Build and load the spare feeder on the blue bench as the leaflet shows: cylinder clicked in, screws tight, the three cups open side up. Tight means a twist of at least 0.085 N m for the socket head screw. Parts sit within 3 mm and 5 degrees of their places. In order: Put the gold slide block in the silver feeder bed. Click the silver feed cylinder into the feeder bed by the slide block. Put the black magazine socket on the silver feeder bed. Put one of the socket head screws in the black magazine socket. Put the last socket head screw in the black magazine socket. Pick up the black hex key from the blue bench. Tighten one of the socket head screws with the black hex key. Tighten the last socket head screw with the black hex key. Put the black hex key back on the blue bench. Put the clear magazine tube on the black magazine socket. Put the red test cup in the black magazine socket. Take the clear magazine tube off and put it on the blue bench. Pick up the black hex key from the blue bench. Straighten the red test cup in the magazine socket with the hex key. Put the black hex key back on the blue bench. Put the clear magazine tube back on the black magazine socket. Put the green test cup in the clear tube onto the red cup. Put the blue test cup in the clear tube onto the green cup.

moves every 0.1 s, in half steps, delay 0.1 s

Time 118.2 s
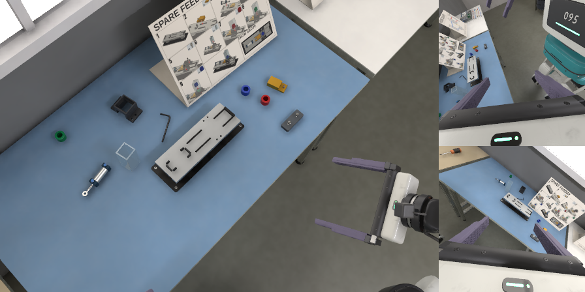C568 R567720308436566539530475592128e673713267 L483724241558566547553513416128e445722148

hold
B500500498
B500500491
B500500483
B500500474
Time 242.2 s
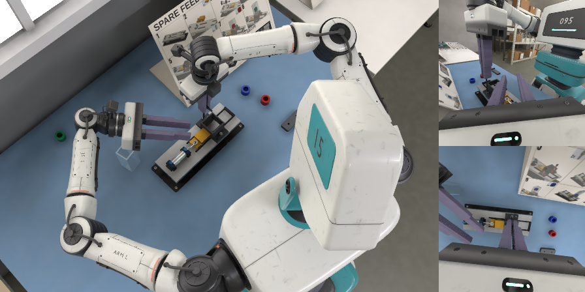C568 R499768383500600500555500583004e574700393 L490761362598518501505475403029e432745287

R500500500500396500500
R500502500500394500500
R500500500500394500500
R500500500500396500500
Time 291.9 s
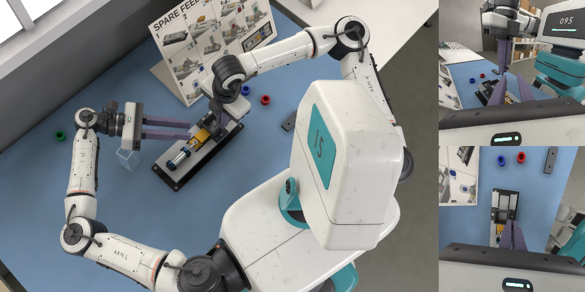C568 R512768371500600500577500437004e582703397 L490760362598518501505475403029e432745287

R500500500500398500500
R499500502500396500500
R500502500500396500500
R500500500502396501500
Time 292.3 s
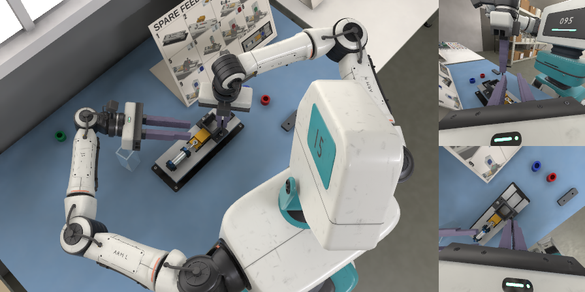C568 R512768371500600500600500509004e582707398 L490760362598518501505475403029e432745287

R500500500502394501500
R500500500500394500500
R500500500500396500500
R500500500500396500500
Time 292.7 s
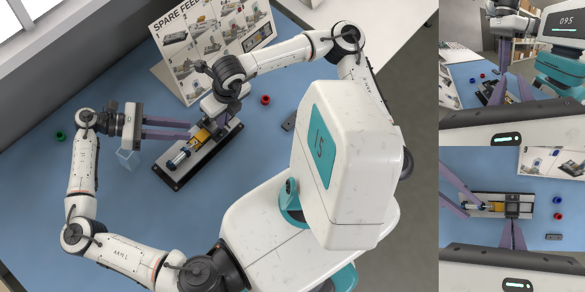C568 R512768371500600500562500578004e582709398 L490761362598518501505475403029e432745287

R500500500500394500500
R498500499500394500500
R500500500500396500500
R500500500500396500500e498500499
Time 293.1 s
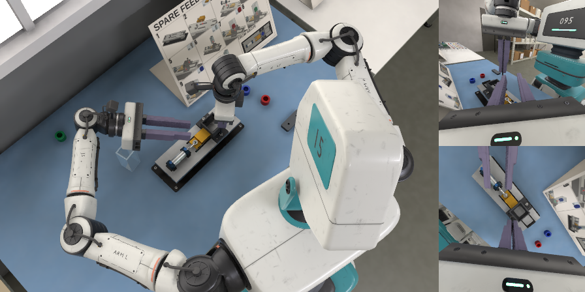C568 R512768371500600500486500599004e581711398 L490761362598518501505475403029e432745287

R500500500500394500500
R500500500500394500500
R500500500500396500500
R500500500500396500500
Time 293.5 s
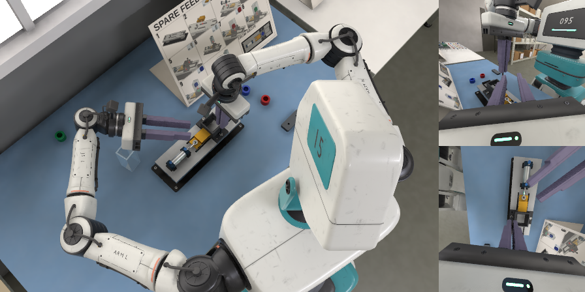C568 R512768371500600500419500558004e581712398 L490761362598518501505475403029e432745287

R500500500500394500500
R500500500502394501500
R500500500502396501500
R501500498501396498500
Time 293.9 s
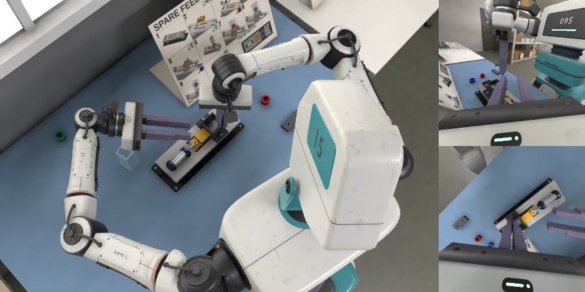C568 R512768371499600500402499481004e581714398 L490760362598518501505475403029e432745287

R501500498501394498500
R500500500500394500500
R500500500500396500500e506486500
R500500500500404500500e504476500
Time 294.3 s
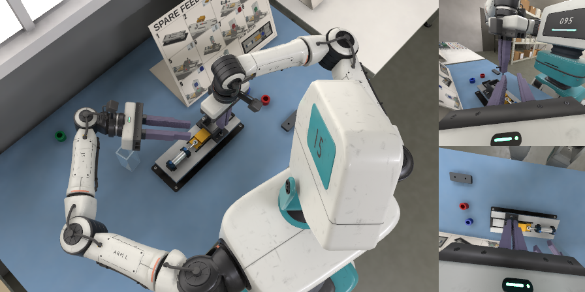C568 R512768370500600500446500416004e581714398 L490761362598518501505475403029e432746287

R500500500500440500500
R500500500500480500500
hold
hold
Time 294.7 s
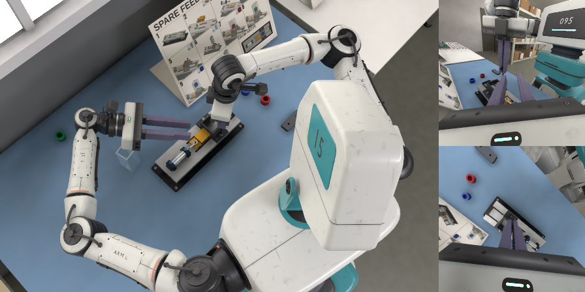C568 R512768370500600500480500402004e581713398 L490761362598518501505475403029e432745287

R499500502500500500500
hold
R502504501
R502506501
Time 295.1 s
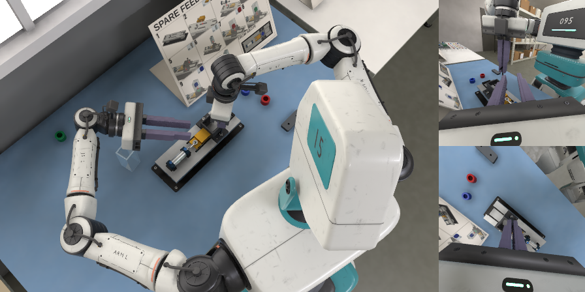C568 R512768371500600500480500402004e581713398 L490761362598518501505475403029e432745287

R500506500
R500506500
hold
hold
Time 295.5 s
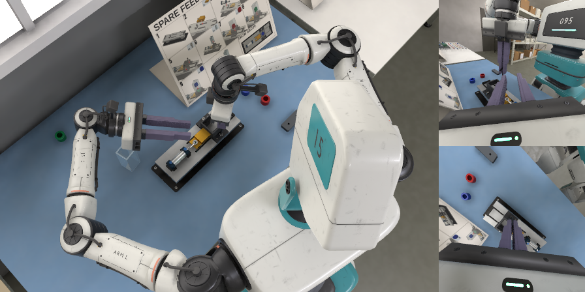C568 R512769371500600500480500402004e581713398 L490760362598518501505475403029e432745287

R500500500500544500500
R500500500500590500500
R500500500500604500500
R500500500500606500500
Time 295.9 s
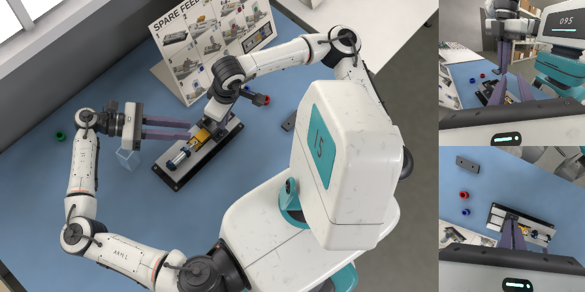C568 R512769371500600500432500426004e581713398 L490760362598518501505475403029e432745287

R500500500500606500500e504484500
R499500502500606500500
R499500502500606500500
R500500500500606500500
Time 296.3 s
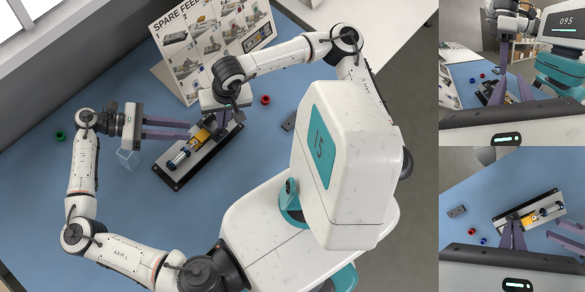C568 R512769371500600500400500499004e582710398 L490761362598518501505475403029e432746287

R500500500502608501500
R500500500502608501500
R499500502500606500500
R499500502500606500500
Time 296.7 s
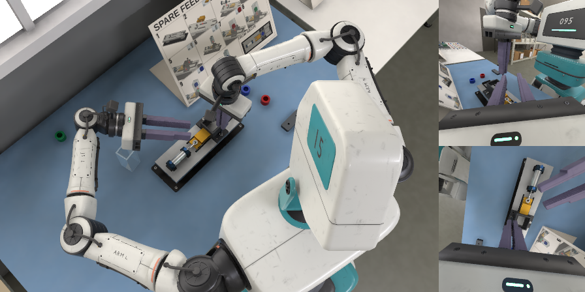C568 R512769371500600500431500573004e582708398 L490760362598518501505475403029e432745287

R500500500500606500500
R500500500502606501500
R500500500502606501500e503486499
R500500500500606500500
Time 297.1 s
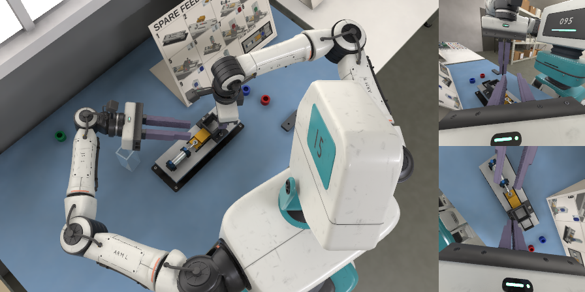C568 R512769371500600500506500600004e582706398 L490760362598518501505475403029e432745287

R499500502499606502500
R500500500502608501500
R500500500502608501500e500480496
R499500502500606500500
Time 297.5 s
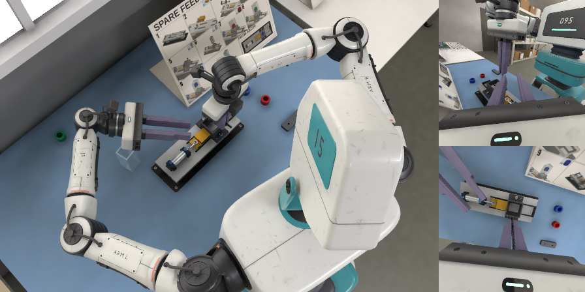C568 R512769371500600500578500563004e583703397 L490761362598518501505475403029e432745287

R499500502500606500500
R499500502502606501500
R500500500502606501500
R499500502500606500500
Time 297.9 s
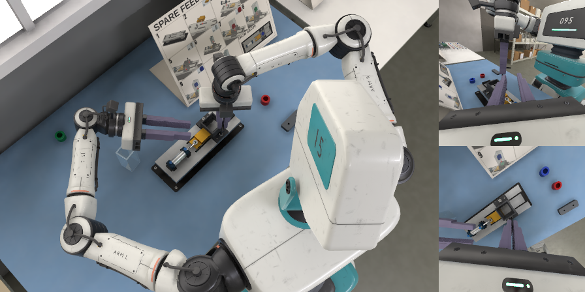C568 R512769371500600500599500486004e583700396 L490760362598518501505475403029e432745287

R499500502500606500500e500478494
R500500500502600501500
R500500500502562501500
hold
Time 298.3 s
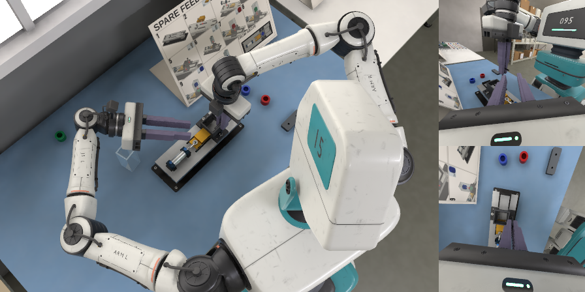C568 R512769371500600500569500428004e583696395 L490760362598518501505475403029e432745287

hold
hold
R499496502
R499492502500496500500
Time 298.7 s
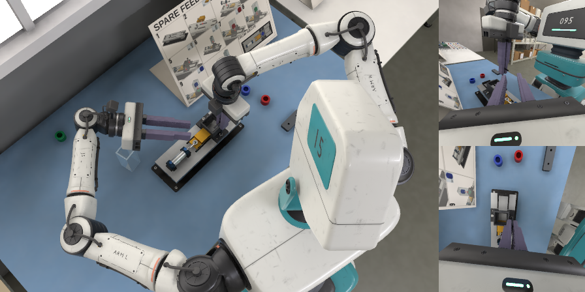C568 R512769371500600500568500427004e583696395 L490760362598518501505475403029e432745287

R499490502500492500500
R500494500502482501500
R500498500500452500500
R500500500500424500500
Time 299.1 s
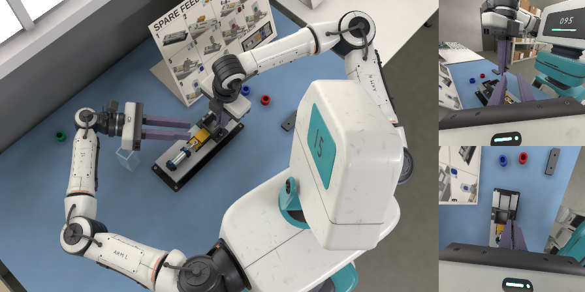C568 R512768371500600500581500442004e583697396 L490760362598518501505475403029e432745287

R500502500500412500500
R500500500500410500500
R500500500500408500500
R500500500502408501500
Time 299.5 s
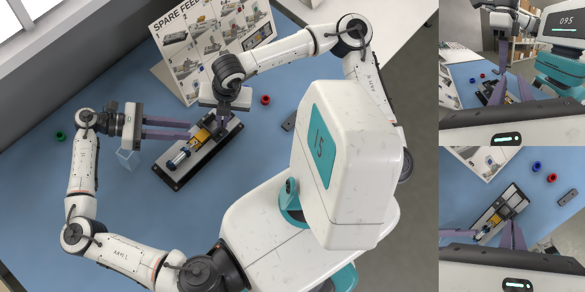C568 R512768371500600500600500507004e583700397 L490761362598518501505475403029e432745287

R500500500502408501500
R500500500500408500500
R500500500500410500500
R500500500500410500500
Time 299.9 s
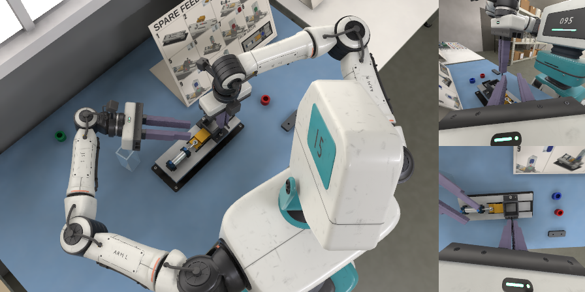C568 R512768371500600500571500570004e583703397 L490761362598518501505475403029e432745287

R500502500500408500500
R498500499500414500500
R501500498500448500500
R501500498500482500500
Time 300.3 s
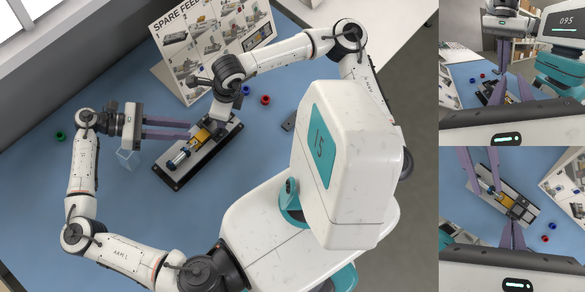C568 R512768371500600500521500598004e582706398 L490761362598518501505475403029e432745287

R500500500
hold
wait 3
R500502500
R500506500
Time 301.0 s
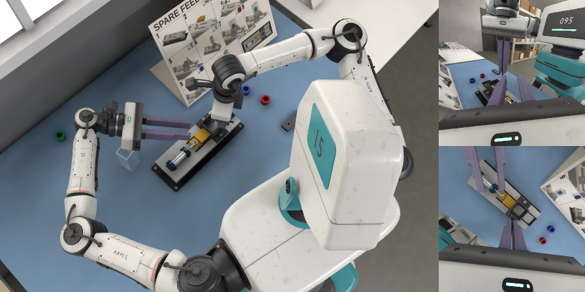C568 R512768371500600500520500598004e582706398 L490760362598518501505475403029e432745287

R500508500
R500506500
R500506500
hold
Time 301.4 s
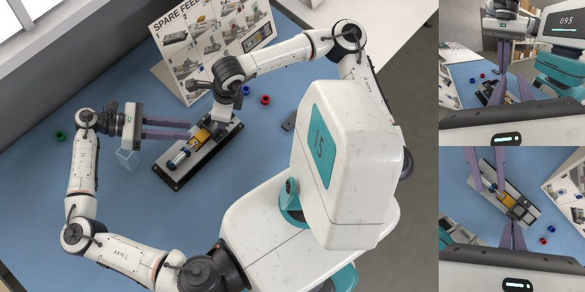C568 R512769371500600500520500598004e582707398 L490760362598518501505475403029e432745287

hold
R500500500500538500500e501488498
R500500500500576500500
R500500500500588500500
R500500500500588500500
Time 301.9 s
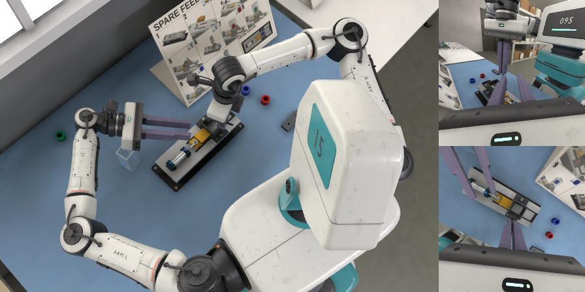C568 R512769371500600500554500584004e583704397 L490760362598518501505475403029e432745287

R500500500500588500500
R500500500500586500500
R500500500500578500500
R499500502500564500500
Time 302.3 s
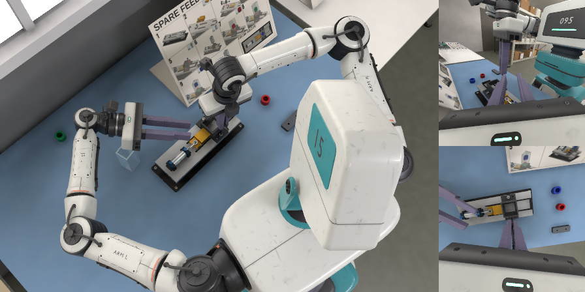C568 R512769371500600500594500534004e583702397 L490761362598518501505475403029e432745287

R499500502501540498500
hold
hold
R499500502500502500500
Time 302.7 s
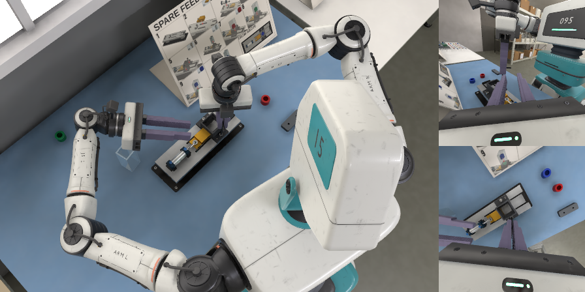C568 R512769371500600500599500511005e583702397 L490760362598518501505475403029e432745287

R499500502500498500500
R500500500500482500500
R500500500500468500500
R500496500500474500500
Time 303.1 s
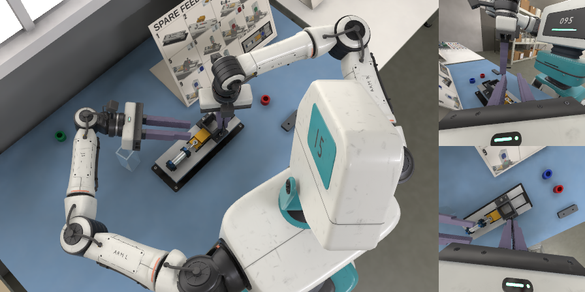C568 R512769371500600500598500520005e583702397 L490760362598518501505475403029e432745287

R500492500
R500486500
R500484500502492501500
R500490500502458501500
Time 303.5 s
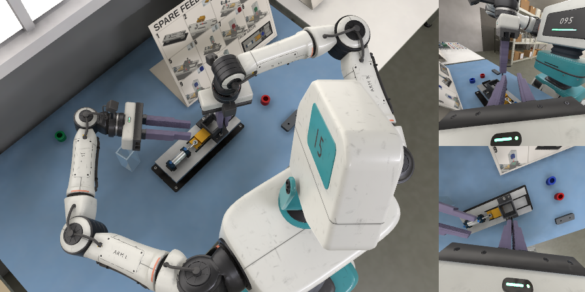C568 R512767371500600500596500529004e583701397 L490760362598518501505475403029e432745287

R500496500500422500500e500502500
R500500500498406499500
R500500500500402500500
R500500500500402500500
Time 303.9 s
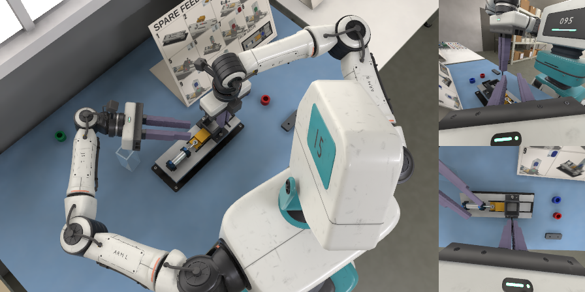C568 R512766371500600500563500577004e583703397 L490761362598518501505475403029e432745287

R500500500500404500500
R500502500500402500500
R500500500500402500500
R500500500500402500500
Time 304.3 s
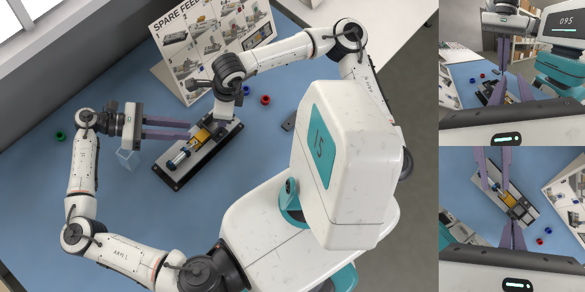C568 R512766371500600500493500600004e582706398 L490760362598518501505475403029e432745287

R500500500500402500500
R500500500500402500500
R500500500500402500500
R500500500500402500500e502500501
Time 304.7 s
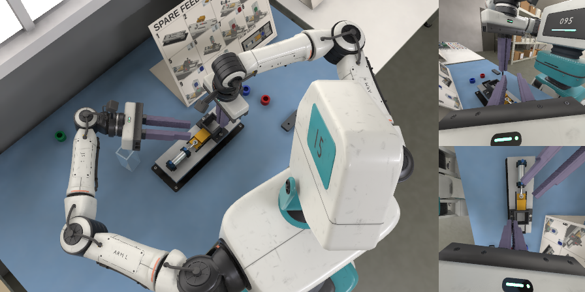C568 R512766371500600500426500568004e582709398 L490760362598518501505475403029e432745287

R500496500500410500500
R500476500500444500500
R500456500
R500450504499496508500
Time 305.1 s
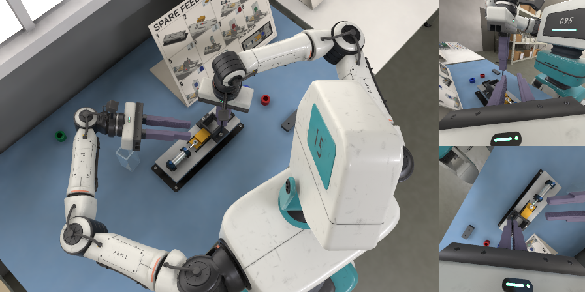C568 R512763371500600500402500521004e582707397 L490761362598518501505475403029e432745287

R502454507498496516500
R503470514495496526500
R503486516493496531500
R503494516493494531500
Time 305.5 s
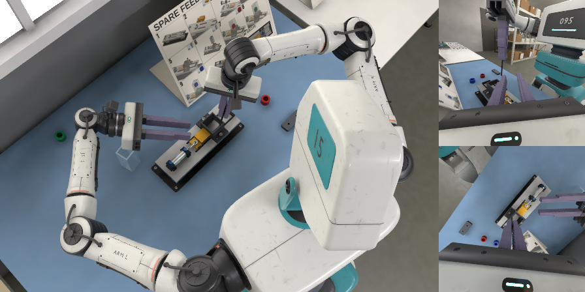C568 R512754373485599497403485519004e594708400 L490761362598518501505475403029e432745287

R501494515492492533500
R501492515492492533500
R503492516492494533500 L501498503
R503492516492494533500 L506490519
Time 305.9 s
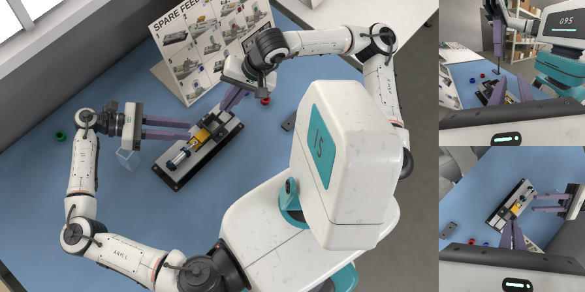C568 R513753376460591490409462515004e611716401 L490760362598518501505475403029e432745287

R503490516492494533500 L513480539
R505490517493494531500 L521470559
R505490515493494531500 L527462570
R502490511495494526500 L540464564
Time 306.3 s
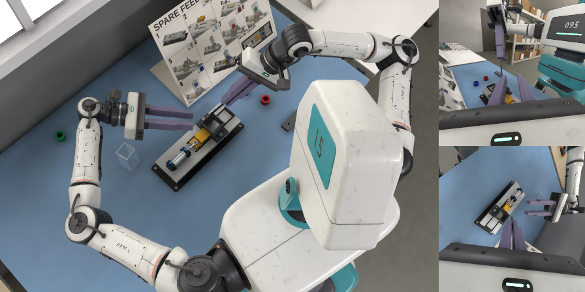C568 R514751380440578482420441514004e627724397 L493755372598517500505475403029e437742299

R503492510496496518500 L550472549
R500496504498498510500 L552486526
L550500510
L542508501
